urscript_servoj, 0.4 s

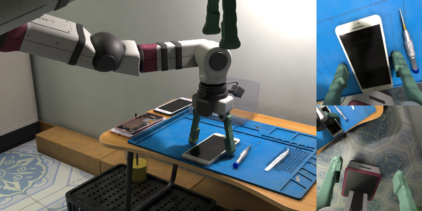R joints 107 2 16 -157 115 -154, 527 38 712, 0 0 -100, 0 -100 0, 100. L joints 56 26 32 -158 91 -143, 576 277 400, 0 0 -100, 70 -71 0, 87. Torso joints 305. Camera 350 -629 851, 10 93 -35, 99 -12 -3
servoj([1.8609, 0.0335, 0.2716, -2.7364, 2.0121, -2.6885]) # right
rq_move(0) # right
servoj([0.9751, 0.4527, 0.5579, -2.7589, 1.5807, -2.4956]) # left
rq_move(32) # left
set_torso([0.305])

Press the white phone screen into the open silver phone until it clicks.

servoj([1.8596, 0.0338, 0.2742, -2.7364, 2.0135, -2.6880]) # right
servoj([0.9725, 0.4665, 0.6371, -2.7500, 1.6563, -2.4770]) # left
